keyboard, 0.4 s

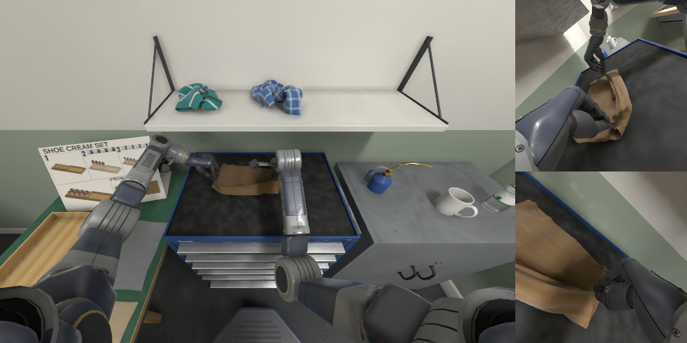R 74 547 488, 0 100 1, 0 -1 100, 0, tips 13 46 123, 21 54 126, 4 51 125, -12 47 122, -28 49 109. L -181 543 488, 33 94 -7, -93 31 -17, 0, tips 13 -42 125, 22 -48 125, 4 -48 126, -13 -47 122, -28 -49 109. Base. Head 0 46. Camera 1549, 0 72 70, 100 0 0

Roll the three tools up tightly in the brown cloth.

R> w2 L> w1 e1 thumb 0 -7 -3 index -1 3 -1 middle 0 2 -1
